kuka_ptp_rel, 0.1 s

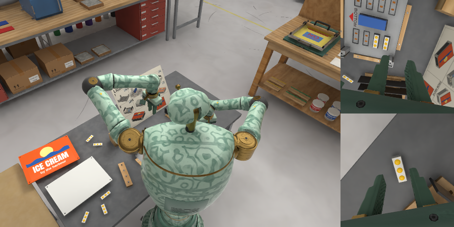R joints 94 32 -120 98 -114 71 -144, 445 -168 81, -1 0 -100, -21 98 0, 37. L joints 123 43 -111 122 135 -94 57, 380 172 304, 0 0 -100, 71 71 0, 25. Torso joints 394. Base. Camera -571 113 1305, 68 -3 -73, 1 -100 5

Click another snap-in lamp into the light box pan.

R: PTP_REL {A1 -0.12, A2 -0.20, A3 0.03, A4 -0.16, A5 -0.03, A6 -0.02, A7 0.08}
L: PTP_REL {A1 1.41, A2 5.07, A3 -0.85, A4 2.54, A5 0.46, A6 -2.09, A7 -1.23}
